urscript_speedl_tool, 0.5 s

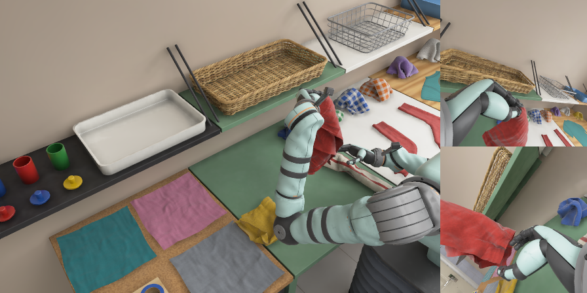R 368 863 945, -81 -12 -57, -58 0 82, 44, tips 13 11 104, 18 68 105, 4 68 105. L 259 599 913, 77 34 54, 58 0 -81, 0, tips 12 -35 104, 19 -40 105, 4 -37 103. Base. Camera 1028, -3 65 76, 100 4 0

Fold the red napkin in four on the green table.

speedl(in_tool([0.001, 0.001, -0.002, 0.00, 0.00, 0.00]), a=5) # right
rq_move(114) # right
set_thumb([0.000, 0.000, 0.000]) # right
set_index([0.000, 0.000, 0.000]) # right
set_middle([0.000, 0.000, 0.000]) # right
speedl(in_tool([0.000, 0.000, 0.000, 0.00, 0.00, 0.00]), a=5) # left
rq_move(255) # left
set_thumb([0.000, 0.000, 0.000]) # left
set_index([0.000, 0.000, 0.000]) # left
set_middle([0.000, 0.000, 0.000]) # left
set_base([0.000, 0.000, 0.000])
